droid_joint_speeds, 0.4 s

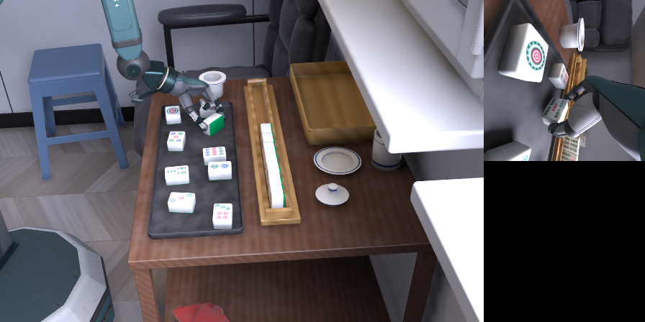R joints -21 77 98 -50 -57, 608 185 36, 61 -31 -73, 45 89 0, 31, tips 15 14 125, 16 77 126, 7 43 67. Torso joints 735. Camera 930 -972 779, -17 79 -59, 98 19 -3

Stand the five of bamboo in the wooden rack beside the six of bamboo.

[-0.01, 0.00, 0.01, -0.02, -0.01, 0.67, -0.001, -0.015, 0.001, -0.001, 0.014, 0.002, 0.000, 0.000, 0.000, 0.000]
